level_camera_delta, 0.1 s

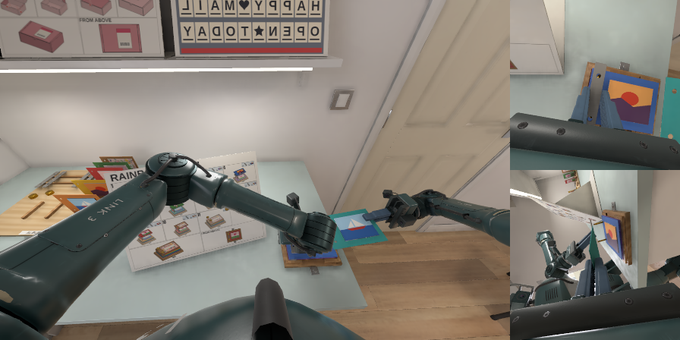R 350 450 316, -97 18 -14, 18 98 1, 4. L 113 481 281, -3 87 49, 100 1 5, 18. Base. Head 4 39. Camera 557, 0 63 78, 100 0 0

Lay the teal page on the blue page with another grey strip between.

R500500500500500500497 L503511501500500500491 B500500500 E500499
